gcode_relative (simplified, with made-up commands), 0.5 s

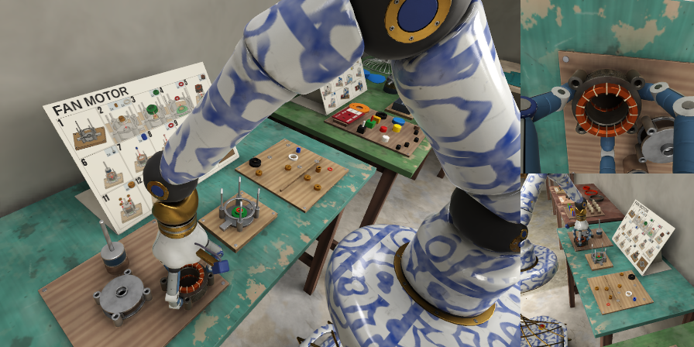R 373 330 31, 0 1 -100, 25 97 1, 69, tips 0 -46 146, 39 23 146, -32 19 141. Base. Camera 65 449 542, 58 -54 -62, -63 -77 8

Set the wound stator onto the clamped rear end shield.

G91 G1 X12.6 Y-26.5 Z55.4 A-0.5 B0.0 C-0.7 S54.3
